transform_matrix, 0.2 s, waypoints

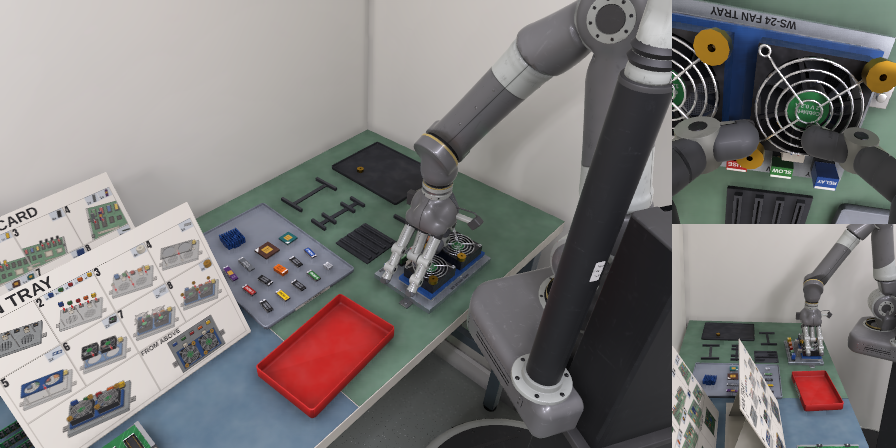R 342 159 72, 1 0 -100, -57 82 0, 27, tips 0 -29 159, 30 123 159, 0 22 161, -30 125 157. Base. Camera -461 576 885, 75 -19 -63, -27 -96 -3
matrix: -0.819 -0.574 0.005 0.342 -0.574 0.819 -0.002 0.159 -0.003 -0.005 -1.000 0.072; gripper: 0.027; thumb: 0.000 -0.029 0.159; index: 0.030 0.123 0.159; middle: 0.000 0.022 0.161; ring: -0.030 0.125 0.157
base: 0.000 0.000 0.000

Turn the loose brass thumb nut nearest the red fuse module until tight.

matrix: -0.815 -0.579 -0.001 0.349 -0.579 0.815 0.002 0.146 -0.001 0.002 -1.000 0.072; gripper: 0.018; thumb: 0.000 -0.020 0.156; index: 0.030 0.124 0.158; ring: -0.030 0.124 0.158
base: 0.000 0.000 0.001
